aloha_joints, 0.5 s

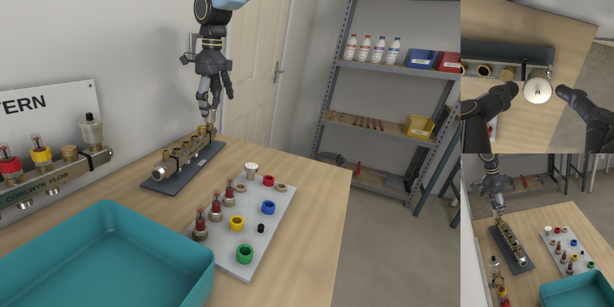R joints 17 57 5 64 -6 59 60, 891 -220 145, 0 -1 -100, 31 -95 1, 56, tips 0 -41 176, 30 125 157, 0 38 178, -30 124 157. Torso joints 622. Camera 383 385 378, 50 -74 -45, -80 -59 7
[0.305, 0.989, 0.095, 1.120, -0.101, 1.033, 1.050, 0.37, 0.000, -0.041, 0.176, 0.030, 0.125, 0.157, 0.000, 0.038, 0.178, -0.030, 0.124, 0.157, 0.622]

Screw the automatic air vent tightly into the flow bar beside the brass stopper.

[0.398, 1.003, 0.279, 1.124, -0.281, 1.044, 0.212, 0.37, 0.000, -0.041, 0.176, 0.030, 0.124, 0.157, 0.000, 0.038, 0.178, -0.030, 0.124, 0.157, 0.622]
